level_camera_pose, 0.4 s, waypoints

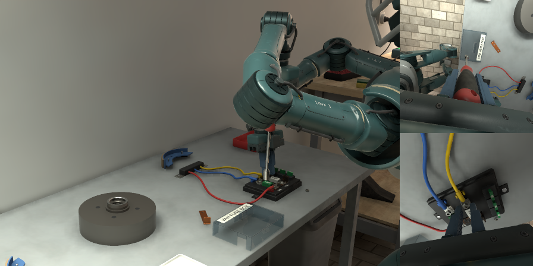R 221 602 1472, 12 98 -16, 79 0 62, 16. L 175 341 1186, 0 100 0, -72 0 70, 34. Base. Camera 652, 1 31 95, 100 -2 0
R555650618512598484579500562016 L544585547500600500428500570034 B500500500

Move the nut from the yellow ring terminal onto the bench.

R555651618512598484579500562000 L544585546500600500428500570000
